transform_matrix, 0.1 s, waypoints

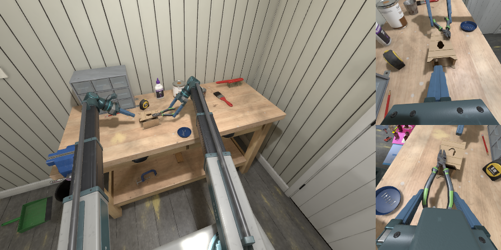R 847 -195 946, -8 66 -74, 99 14 2, 75. L 871 54 968, 0 -76 -66, -100 -1 0, 0. Camera 42 -28 1592, 69 -24 -68, -33 -94 0
right matrix: -0.116 0.990 -0.083 0.847 0.735 0.142 0.663 -0.195 0.668 0.016 -0.744 0.946; gripper: 0.075
left matrix: 0.004 -1.000 0.005 0.871 -0.656 -0.006 -0.755 0.054 0.755 0.000 -0.656 0.968; gripper: 0.000

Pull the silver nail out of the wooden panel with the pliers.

right matrix: -0.117 0.990 -0.083 0.847 0.735 0.142 0.663 -0.195 0.668 0.016 -0.744 0.930; gripper: 0.066
left matrix: 0.001 -1.000 0.008 0.871 -0.666 -0.006 -0.746 0.054 0.746 -0.005 -0.666 0.950
